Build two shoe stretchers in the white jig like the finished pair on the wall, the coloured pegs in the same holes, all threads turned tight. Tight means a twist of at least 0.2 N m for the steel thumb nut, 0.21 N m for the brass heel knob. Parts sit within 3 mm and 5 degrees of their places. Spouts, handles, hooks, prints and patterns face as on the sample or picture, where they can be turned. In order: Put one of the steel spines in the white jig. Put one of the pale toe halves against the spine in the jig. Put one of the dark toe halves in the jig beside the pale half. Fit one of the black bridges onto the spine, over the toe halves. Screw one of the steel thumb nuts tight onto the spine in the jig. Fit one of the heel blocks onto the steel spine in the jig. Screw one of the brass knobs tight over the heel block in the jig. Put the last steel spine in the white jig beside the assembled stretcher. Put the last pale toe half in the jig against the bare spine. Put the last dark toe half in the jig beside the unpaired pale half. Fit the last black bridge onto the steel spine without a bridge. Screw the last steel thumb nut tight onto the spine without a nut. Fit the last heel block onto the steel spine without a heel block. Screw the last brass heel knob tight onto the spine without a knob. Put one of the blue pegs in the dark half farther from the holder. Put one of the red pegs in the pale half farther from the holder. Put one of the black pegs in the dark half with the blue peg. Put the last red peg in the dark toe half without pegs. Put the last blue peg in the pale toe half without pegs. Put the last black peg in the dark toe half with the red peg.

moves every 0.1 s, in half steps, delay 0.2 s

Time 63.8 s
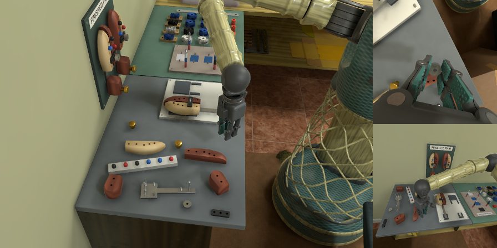C545 R541707456500600499559499419022e532627575

R446488587502486500500
R442496597502484500500
R440498598500484500500
R443500593500486500500
R451502582502488502500
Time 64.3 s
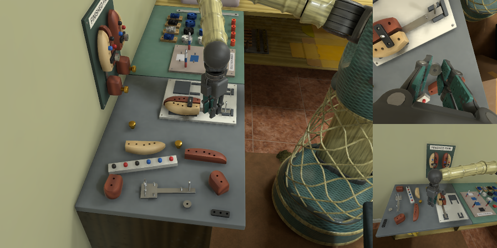C545 R526702479501600500569499428022e540636601

R458502569502488502500
R466500559502490500500
R475498546502494500500
R479500535502494502500
R487500524
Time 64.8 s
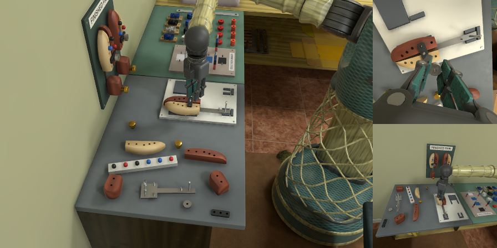C545 R514702499501600499576499435022e548644615

R493500515500498500500
R496500507
hold
hold
hold
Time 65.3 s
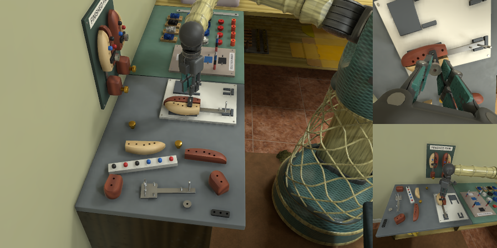C545 R510702504501600500578499437022e549646618

R504500499
R505504497
R504510499
R502514498
R502518500
R502520500
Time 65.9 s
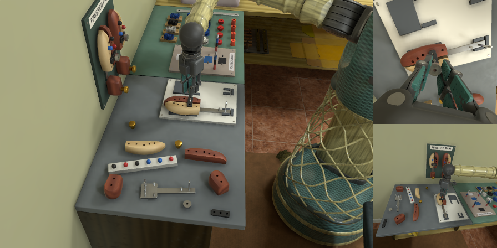C545 R511704504500600500578500437022e549646617

R504524501
R504524499
R502522498
R502520500
R502518500
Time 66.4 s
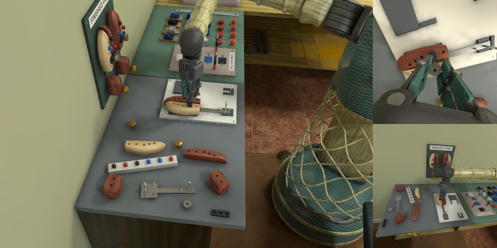C545 R511710504501600500578499437022e549646617

R502514500
R502510500
R502506498500504502500
R502506498500526500500
R502506498500552500500
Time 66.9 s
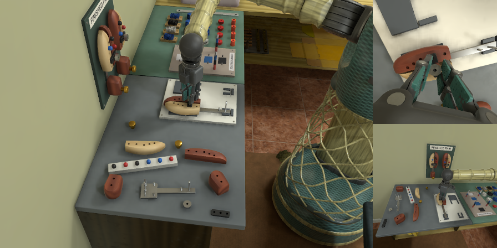C545 R511713504500600500578500437022e549647617

R502506498500576500500
R502506500500596500500
R502506498500604500500
R502506498500604500500
R502506498500604500500
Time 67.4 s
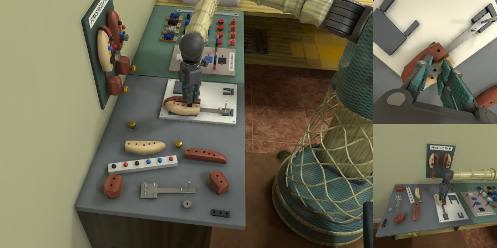C545 R511713504500600500525500403022e549646617

R502506498500606500500
R502506498500606500500
R502506498500606500500
R502506498500604498500
R502506498500604498500
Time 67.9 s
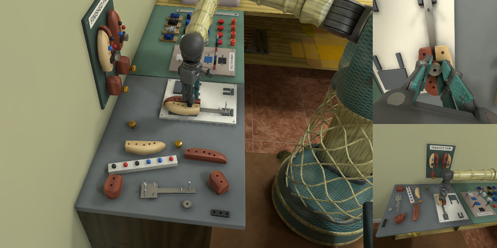C545 R511713504500600500434500425022e549646617

R502506498500606500500
R502506498500606500500e501508504
R502506498500604500500
R502506498500604500500
R502506498500604500500
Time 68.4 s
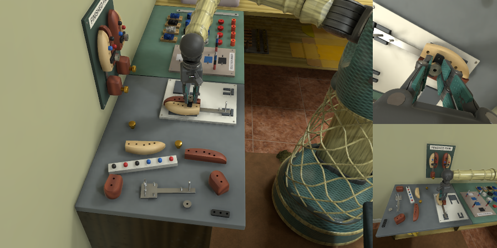C545 R511713504500600500400500503022e549646617

R502506498500604500500
R502506498500604498500
R502506498500604498500
R502506498500606500500
R502506498500606500500
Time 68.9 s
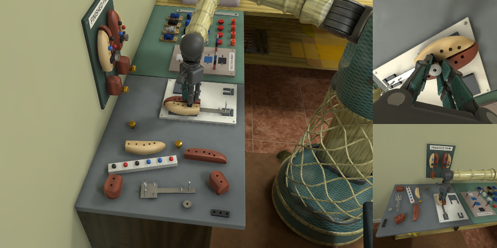C545 R511713504500600500454500589022e549646617

R502506498500604500500
R502506498500604500500
R502506498500604500500
R502506498500604500500
R502506498500604500500e501510504
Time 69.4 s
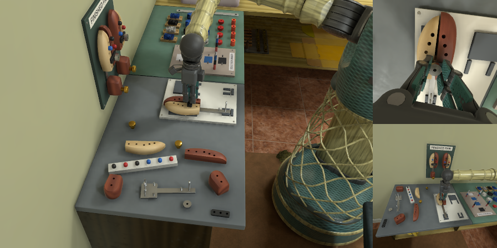C545 R511713504500600500539500592022e549646617

R502506498500604500500
R502506498500592500500
R502506498500570500500
R502506498500542500500
R502506498500518500500
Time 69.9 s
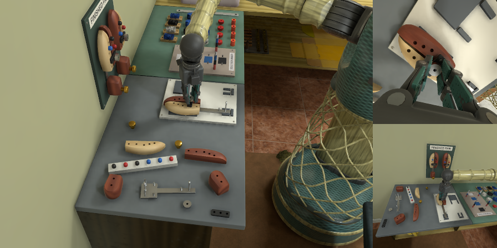C545 R511713504500600500598500518022e549647617

hold
hold
R502506498500502498513
hold
R502504500500500500500
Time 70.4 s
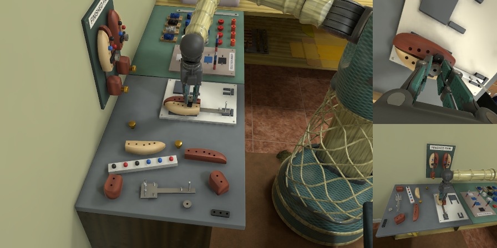C545 R511713504500600500600500505022e549647617

hold
R504498501500494502500
R502498498500472500500
R502500498500444500500
R502500498500420500500
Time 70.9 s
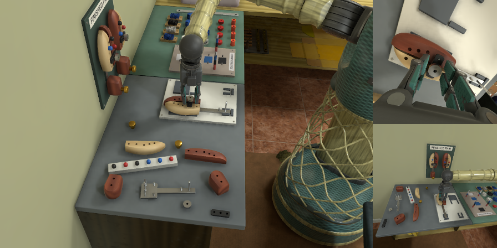C545 R511714504500600500600500509035e549647617

R502500500500406500500
R502500500500400500500
R502500500498400500500
R502500500498400500500
R502500500500398500500
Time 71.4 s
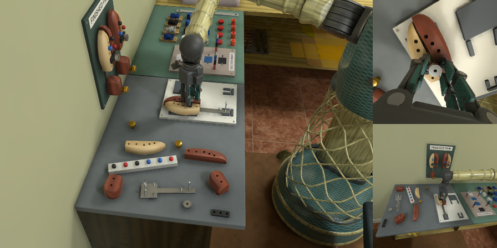C545 R511714504500600500562500578035e549646617

R504500499500400500500
R504500499500400500500
R502500500500398502500
R502498500500400502500
R502500500500400500500
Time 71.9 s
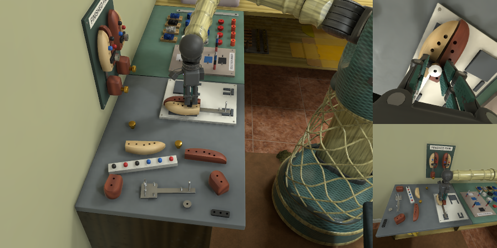C545 R511714504500600500472500596035e549646617

R502500498500398500500
R502500498500398500500
R502500500500400500500
R502500500500400500500
R502500500500398500500
